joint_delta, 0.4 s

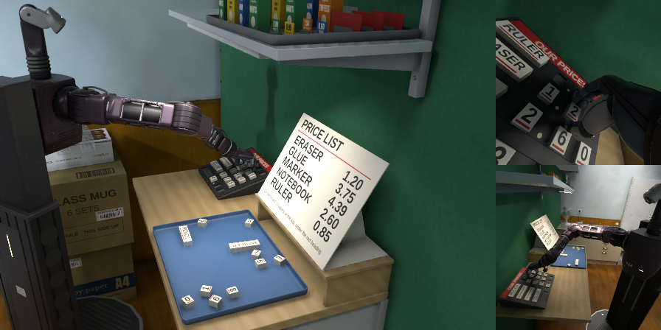R joints 84 72 -116 91 23 -47 100, 518 -477 71, 18 -15 -97, 76 -60 23, 30, tips 12 19 104, 20 61 105, 5 61 106, -8 34 49, -18 34 45. Torso joints 697. Base. Camera -800 -1221 758, 80 45 -40, 49 -87 1

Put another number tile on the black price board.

R539574520585536442461501t500500500i500500500m500500500r500500505l501499504 B500500500
